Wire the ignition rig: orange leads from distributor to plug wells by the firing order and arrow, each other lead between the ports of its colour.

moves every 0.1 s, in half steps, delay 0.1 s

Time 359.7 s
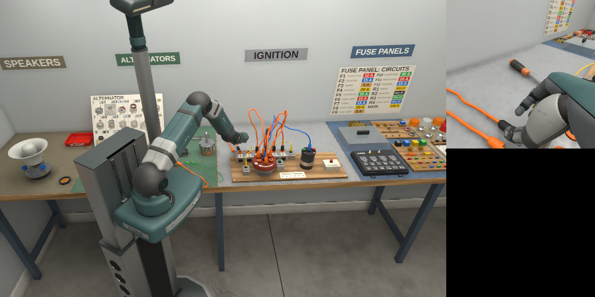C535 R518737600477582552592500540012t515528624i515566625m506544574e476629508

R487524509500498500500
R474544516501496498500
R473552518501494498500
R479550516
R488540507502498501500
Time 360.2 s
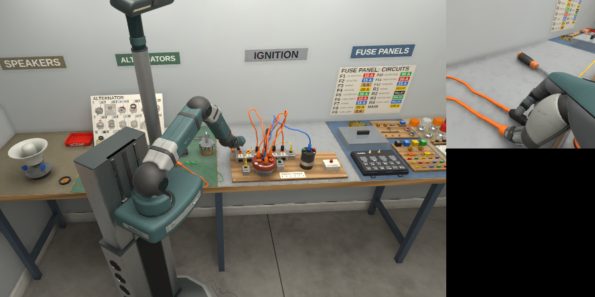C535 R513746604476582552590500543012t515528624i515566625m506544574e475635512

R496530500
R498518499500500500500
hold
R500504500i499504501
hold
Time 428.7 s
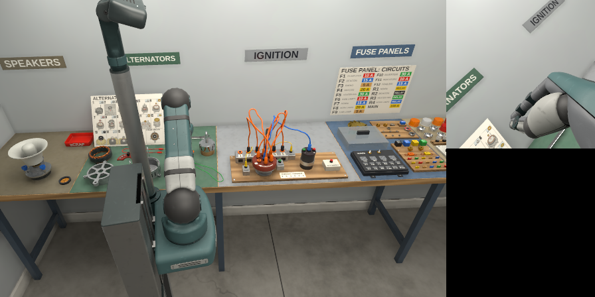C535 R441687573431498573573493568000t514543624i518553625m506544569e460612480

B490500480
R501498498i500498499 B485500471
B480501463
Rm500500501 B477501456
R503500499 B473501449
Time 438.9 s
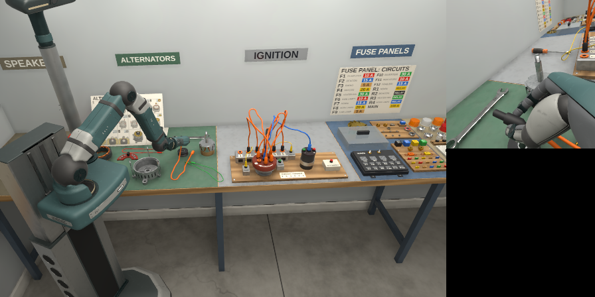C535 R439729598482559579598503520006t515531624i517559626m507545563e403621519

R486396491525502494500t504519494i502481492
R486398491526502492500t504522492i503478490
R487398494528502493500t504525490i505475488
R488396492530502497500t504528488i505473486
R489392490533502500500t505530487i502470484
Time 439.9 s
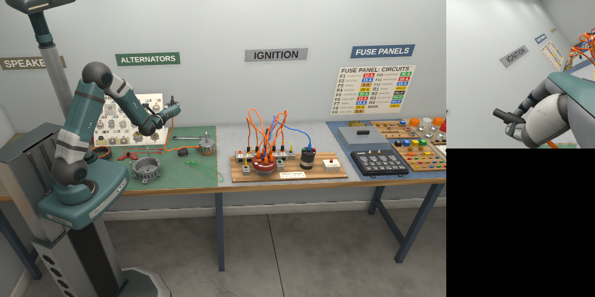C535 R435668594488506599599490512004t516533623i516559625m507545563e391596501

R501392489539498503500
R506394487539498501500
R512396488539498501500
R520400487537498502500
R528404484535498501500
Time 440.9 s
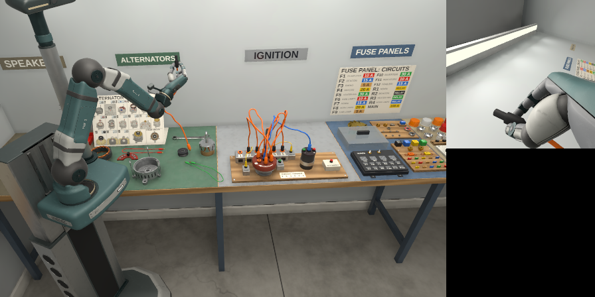C535 R449617584489447584599486504004t516533624i516559625m507545563e389589490

R578494458508514497500
R578498458507514499500
R576498457505514498500t504523491i505476489
R571498459505514498500t503516495i503483494m500501499
R546498473t502512496i502486495
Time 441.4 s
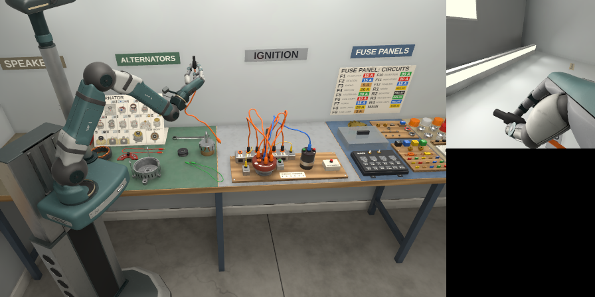C535 R470615573499442581598484490005t516532624i516559625m507545562e397592489

hold
hold
hold
hold
hold
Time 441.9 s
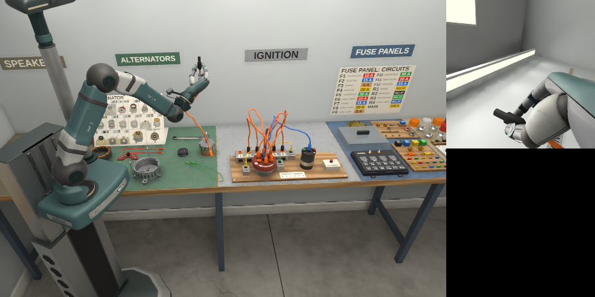C535 R474615571500441581598484488006t516532623i516560626m507546562e400593489

Rm500499501
hold
hold
hold
hold
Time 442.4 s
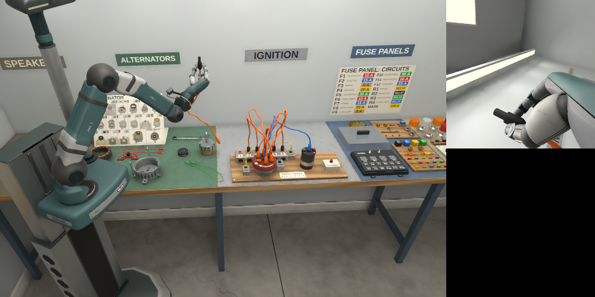C535 R474615571500441581598484488005t516532623i516560626m507545562e400593489

hold
hold
hold
hold
hold
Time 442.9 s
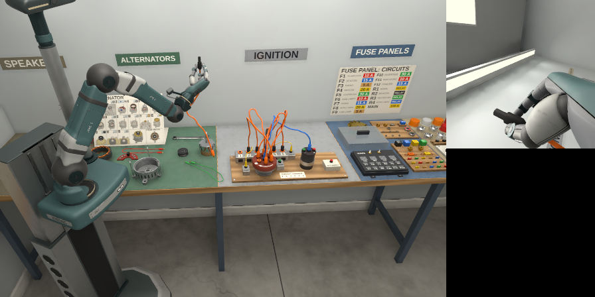C535 R474615571500441581598484488005t516532623i516560626m507545562e400593489

hold
hold
hold
hold
hold
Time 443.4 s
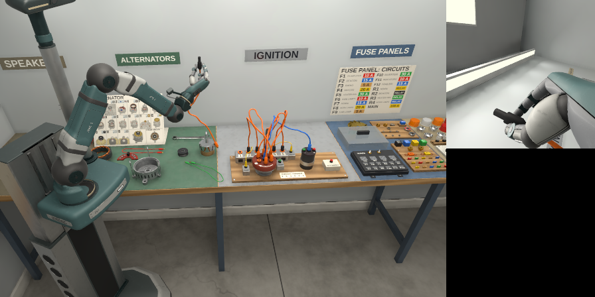C535 R474615571500441581598484488005t516532623i516560626m507545562e400593489

hold
hold
hold
hold
hold
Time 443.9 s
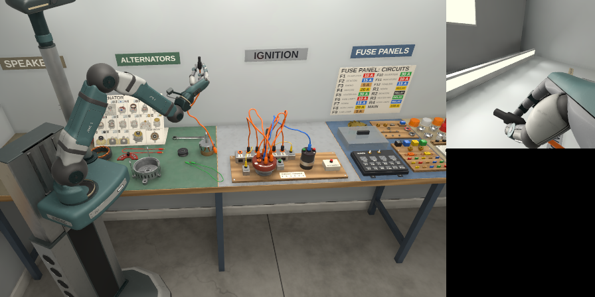C535 R474615571500441581598484488005t516532623i516560626m507545562e400593489

hold
hold
hold
Rt500513496
hold
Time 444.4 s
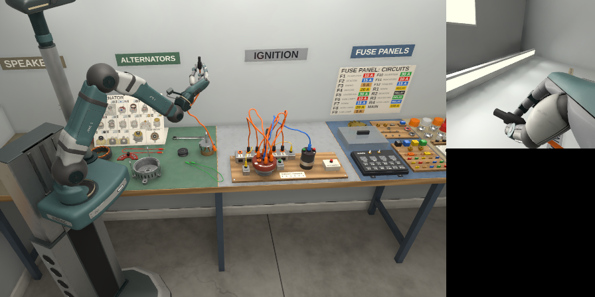C535 R474615571500441581598484488005t516532623i516560626m507545562e400593489

hold
hold
hold
hold
hold
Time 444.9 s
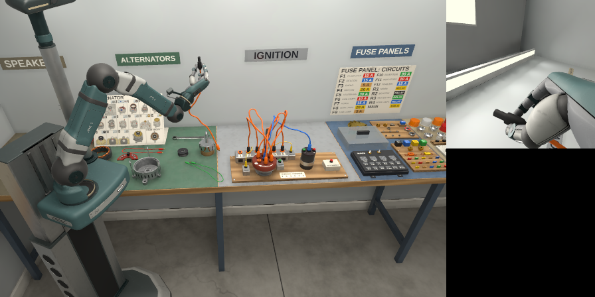C535 R474615571500441581598484488005t515532623i516560626m507545562e400593489

hold
hold
hold
hold
hold
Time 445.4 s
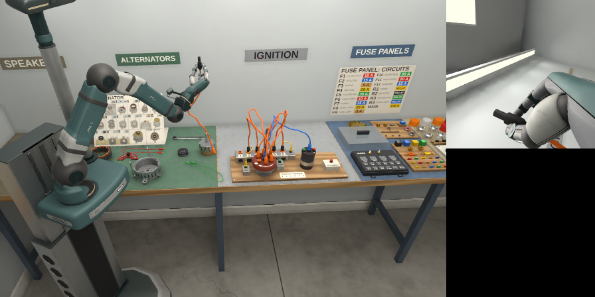C535 R474615571500441581598484488005t515532623i516560626m507545562e400593489

R499536497498502499500
R497574496
R499588497498502499500
R498586499496502498500
R499584497495504497500
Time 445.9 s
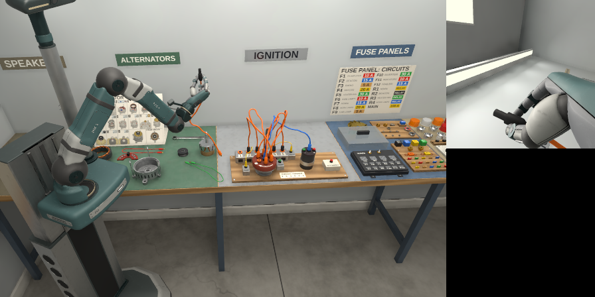C535 R474630570501442582598483487005t515532623i516560626m507545562e404598494

R507584499488508497500
R521582503479514497500
R530578508471518495500
R538574509461522492500
R546570511455524492500t502516495i503482493
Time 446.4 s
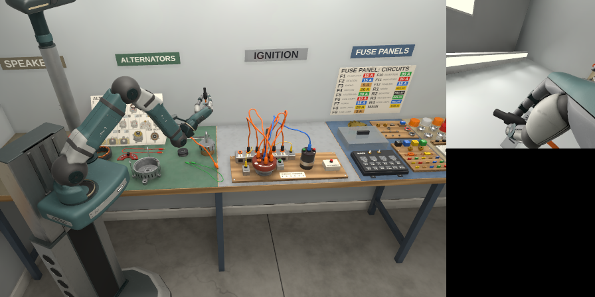C535 R479654572510458590595476479005t515532623i516560626m507545562e413609500

R548564512452524490500t503519494i504479491
R543558512450522489500t503522492i504476489
R537552511448520488500t503526490i505473487
R533544509447518486500t503529488i504471485
R529538509445514485500t504530487i502470484
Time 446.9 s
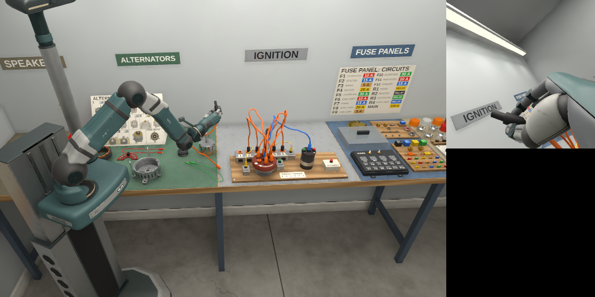C535 R492672576527501596585454476005t515532623i519559625m507545562e417614500

R524534510445512485500t505530487i504470484
R524532510448510484500
R524532510448506484500
R525534512445504485500
R525534512445502485500
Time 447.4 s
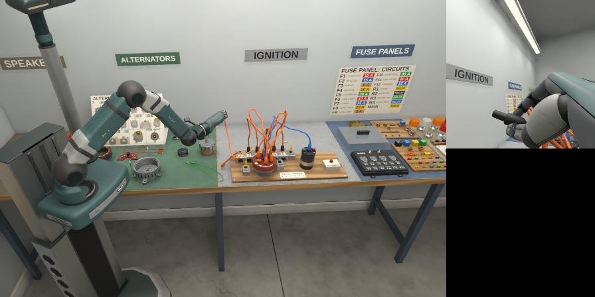C535 R499683578540541582575434497004t514532623i516559625m507545562e417613499

R523534511446500483500
R523534511446498483500
R522532510447496481500
R520532510447494481500
R518532509447492481500t506530487
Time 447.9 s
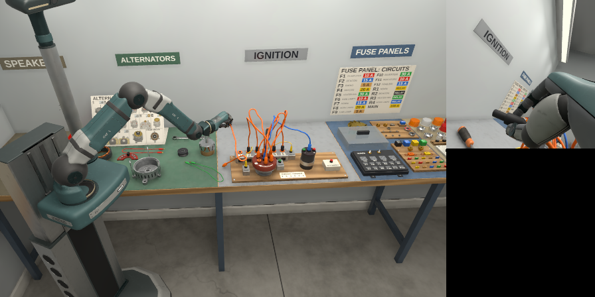C535 R506694581548569554562430534004t515532623i516559625m507545562e418614500

R517532506448490479500
R517532506448488479500
R514532507450486480500
R513532506451484478500
R513530504451482478500
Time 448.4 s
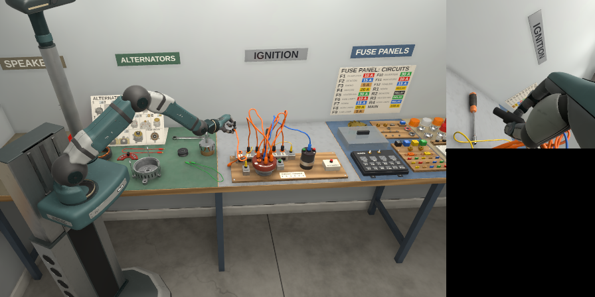C535 R511704581559577524543445572005t517532624i516559625m507545562e420619502

R513532504451480481500t502524490i504476489
R513532504452480479500t501518494i503482493m500500499
R513534504452478479500t501516495i503483494
R514538502453476482500t500513496i501486495
R514544502454476485500
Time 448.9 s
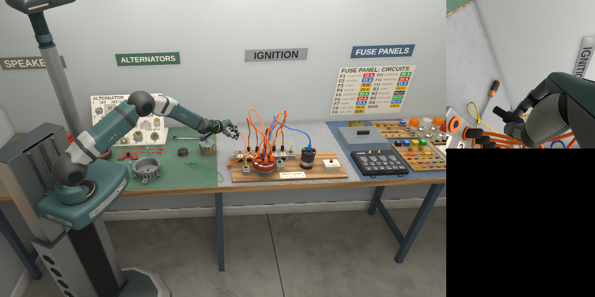C535 R516713582571570502518479596005t518532624i517559626m507545562e422626506

R514550502455476487500m500500501
R513552502460478492500
R509548500465480494500t500515495i503484494
R504528500479488497500t499513496i502486495
hold
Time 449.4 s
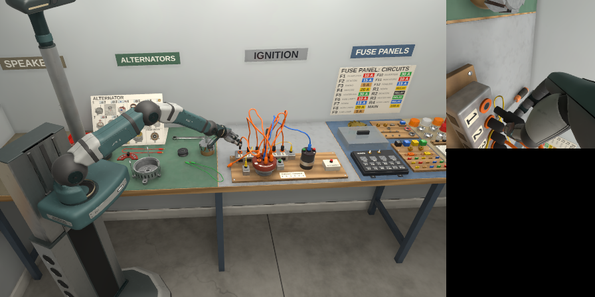C535 R519726582578562493497515599005t518532624i516559625m507545562e425637509

R500498500
hold
hold
hold
hold
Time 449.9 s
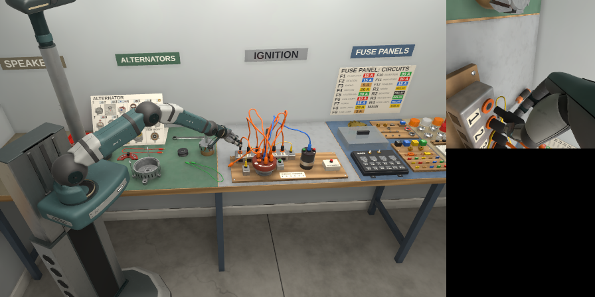C535 R520726582579561493497516599006t518532624i516559625m507545562e426639509

hold
hold
hold
hold
hold
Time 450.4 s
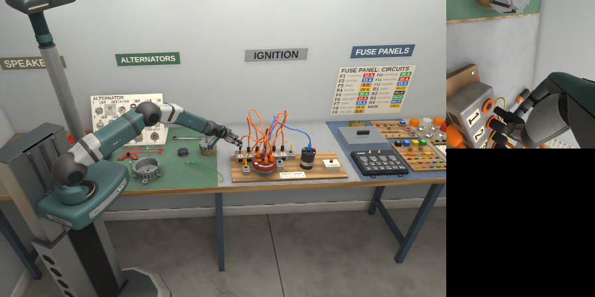C535 R520726582578562493497516599006t518532624i516559625m507545562e426639509

hold
Rt498513496
R498504499
R499514497
R499520497
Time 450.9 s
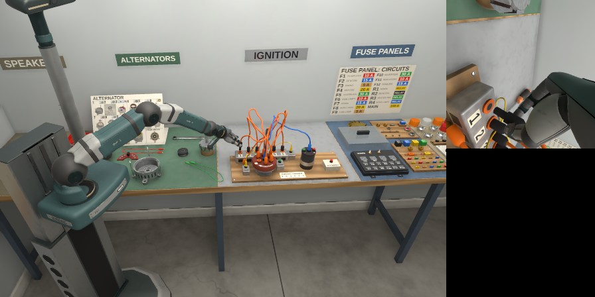C535 R519727582578562493497516599006t516532624i516559625m507545562e426639509

R499514497
R500506500
R499506502
R497508501
R495508502i503485494
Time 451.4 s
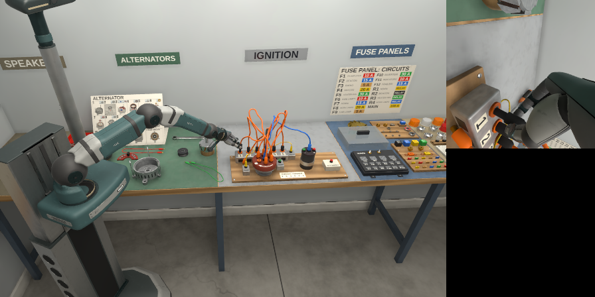C535 R519730582579561493497516599005t515532624i516559625m507545562e426641510

R495510502t501517494i503481492
R498512499t503520493i504478491
R500514496t504523491i505475489
R503516495t505526490i505472487
R502518496t506529488i506469485
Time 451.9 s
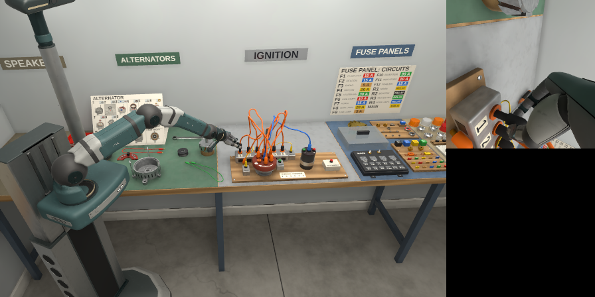C535 R519730583579561493497515599004t513533623i516559625m507545562e426642510

R500520496i506469484
R498522495
R496524494497500501500
R496526494
R497526492
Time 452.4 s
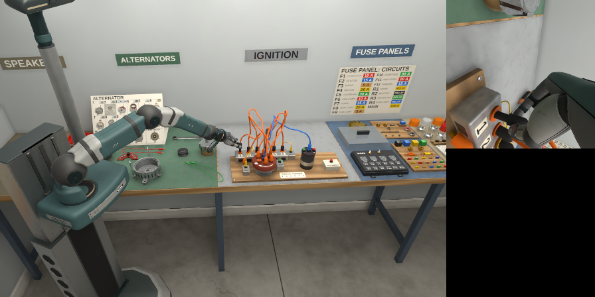C535 R519731583580560494497515599003t511534623i516560625m507545563e426642510

R500526491
hold
hold
hold
R500516491
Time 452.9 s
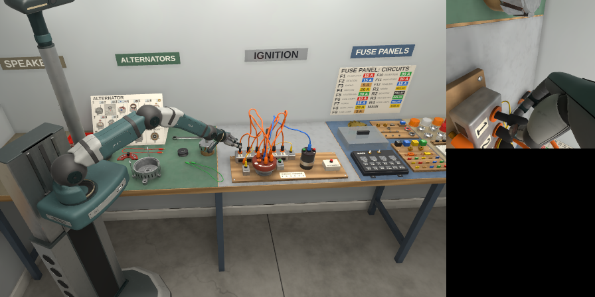C535 R519731583580560494497514599003t510534623i516560625m507545563e426643510

R498508490
R497510492
R496514494
R497518492t505528488
R501522489
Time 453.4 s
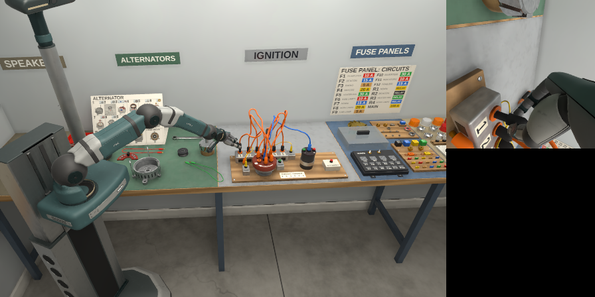C535 R518731583579560494497515599004t512534623i516560625m507545563e426642510

R503524490
R503526490
R500528491
R500528491
R498530490
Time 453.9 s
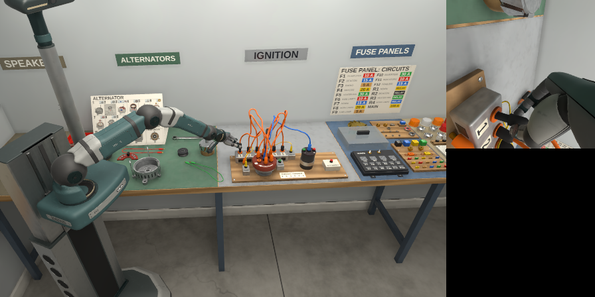C535 R518731583580560494497514599003t509535622i515560626m507545563e426643510

R497532488
R500532487
R501532485
hold
hold
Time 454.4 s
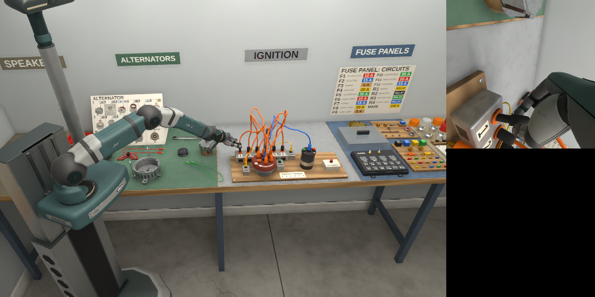C535 R518732584580560494496514599001t507537621i515562626m507545563e426643510

hold
hold
hold
hold
hold
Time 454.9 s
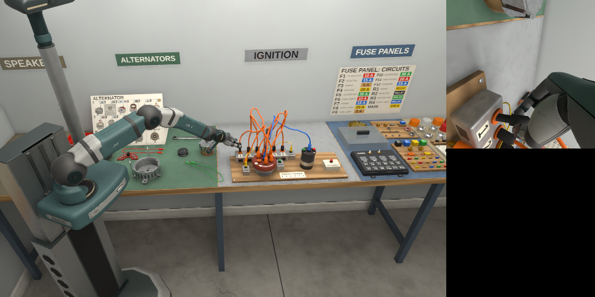C535 R518732584580560494496514599001t507537621i515562626m507545563e426643510

hold
R501520485
R502514483
R502514486
hold
hold
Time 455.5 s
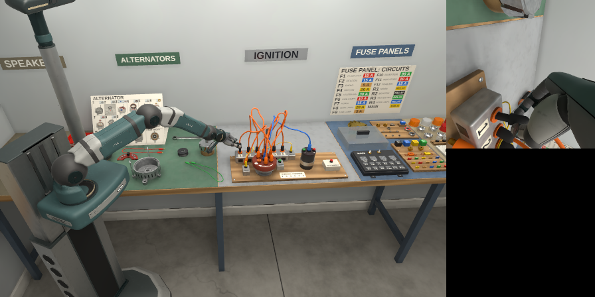C535 R518731583580560494497514599002t509537622i515562626m507545563e426642510

R502518487
R502516487
R502510487
R503504488
R503498490
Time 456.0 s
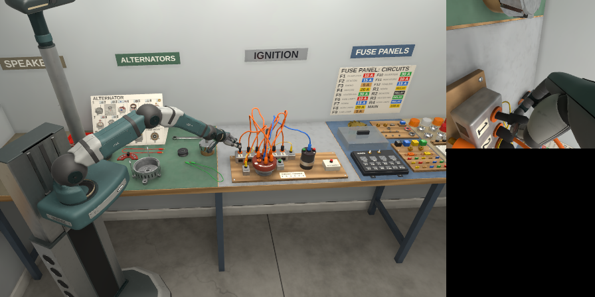C535 R518731583579560494497515599002t511536622i515562626m507545563e426641510

R503494493
R503494493
hold
Rt502524490i505470486
Rt501517493i503477490m500500499
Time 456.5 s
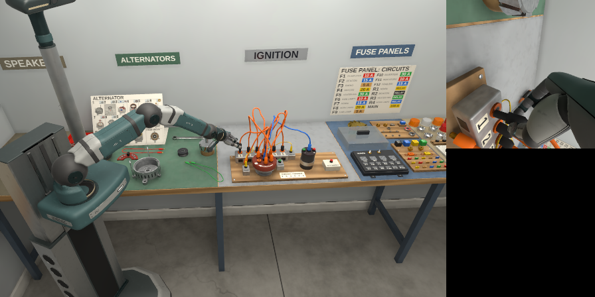C535 R519730582579561493497516599003t513535623i516561626m507545563e426640509

Rt501510497i502484495
hold
hold
R499496502511506501500m500500501
R499494502521510499500t501513496i502486495
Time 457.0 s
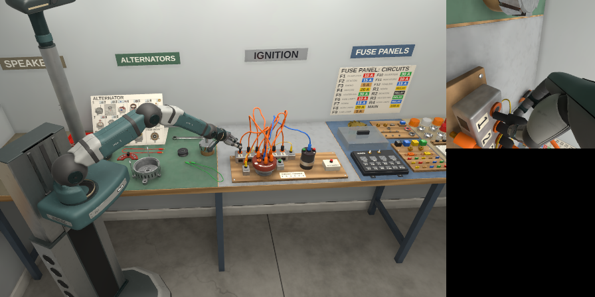C535 R519730582579561493497516599005t512533623i516560626m507545562e426640509

R497498501523510498500
R497502501522510500500
R499502502513506500500
R500500500505502498500
hold
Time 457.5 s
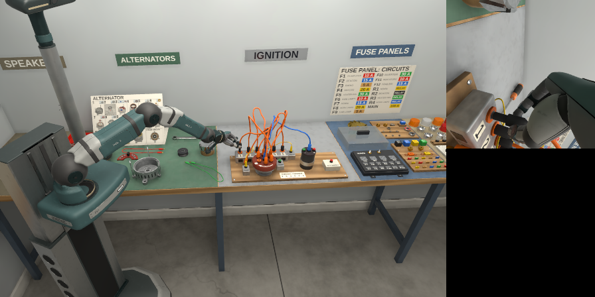C535 R518729583579562497505498600005t511533623i516560626m507545563e426640509

hold
R502502501
R504504502
R502504501
R500504500
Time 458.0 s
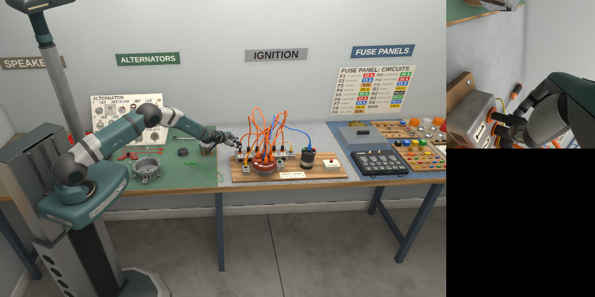C535 R519730583579562497505497600005t511533623i516560626m507545563e426640509

R498504499
R498506499t501514495
hold
R496502498
R498502499
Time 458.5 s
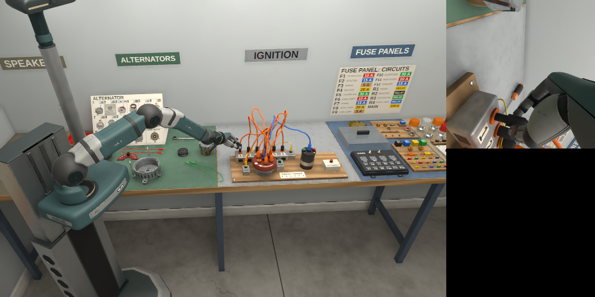C535 R519731583579561498505497600004t510533623i516560626m507545563e426641510

R501502498
hold
R501502498
hold
hold
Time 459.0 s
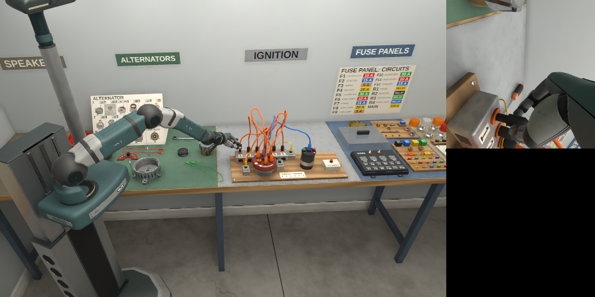C535 R519732583579561498505497600004t510533623i516560626m507545563e426642510

hold
R499502497
hold
R496504498t501514495i502484494
R499506497t502517494i504480492
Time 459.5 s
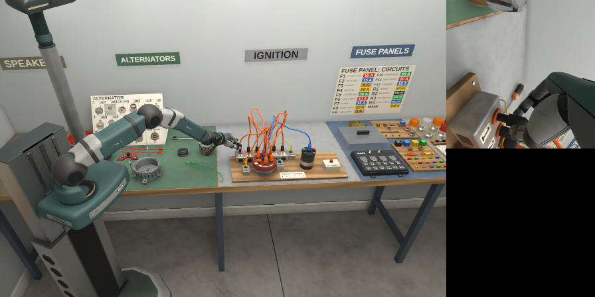C535 R518732583579561498505497600004t510534623i516560626m507545563e426642510

R500508496t502520492i504477490
R502510496t503523491i504474489
R503512495t504525489i503472486
R500516496t505528488i502470485
R499518497
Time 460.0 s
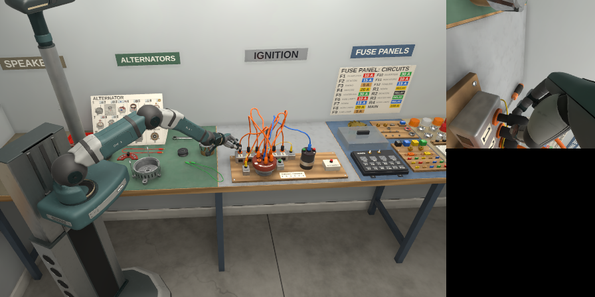C535 R519732583579561498505496600003t509535622i517560626m507545563e427642510

R497516496i506469485
R498518495
R499520493
R501520494
hold
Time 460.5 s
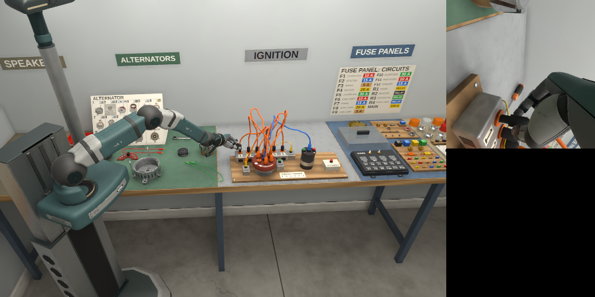C535 R518733583580560498505496600002t507536622i515560626m507545563e427643510

R501520494
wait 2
R501510494t511534482i508462478
R502504492t511536481i508461477
Ri509460476
R501508494i508460476
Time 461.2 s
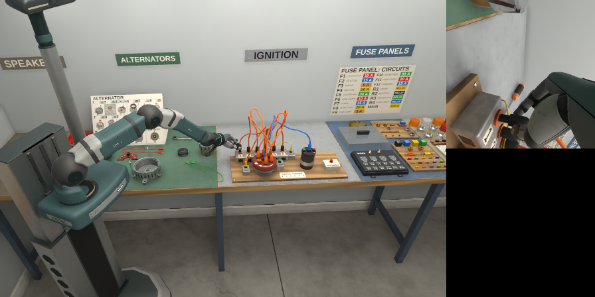C535 R518733582579561498505496600002t508536622i516560626m507545563e427642510

R501510494
R499512493
R500514491
R501516489
R503516490
R503518493
